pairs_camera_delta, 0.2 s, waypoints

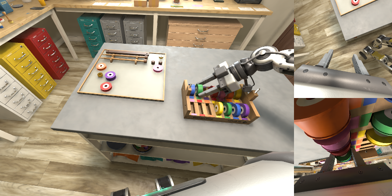R 225 -37 511, -67 40 63, -11 78 -62, 51. L -389 27 248, 7 31 95, 76 60 -25, 61. Base. Head -14 52. Camera 428, 0 -62 -79

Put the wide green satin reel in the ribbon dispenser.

R: position x=+0 y=+1 z=+2 rotation rx=+0.0 ry=+0.1 rz=+0.0 grip=+10 | L: position x=+0 y=+0 z=+0 | base forward=+0 left=+0 turn_left=+0.0
